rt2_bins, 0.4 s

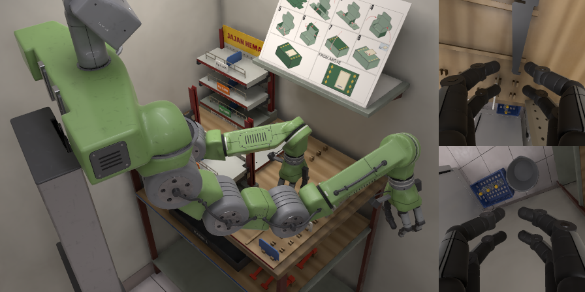R 639 -368 1056, 11 -18 -98, 19 97 -15, 16, tips 18 -16 146, 18 16 146, -18 16 147, -18 -16 146. L 536 -25 941, 0 0 -100, 93 36 0, 31, tips 18 23 146, 18 -23 147, -18 -24 147, -18 24 147. Base. Camera -146 -879 2062, 35 68 -64, 86 -50 -6

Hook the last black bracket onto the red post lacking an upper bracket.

0 128 128 128 128 128 128 223 128 128 128 128 128 128 128 128 128 128 128 128 131 134 100 128 128 109 194 128 128 128 128 128 128 128 128 128 128 128 128 128 128 128
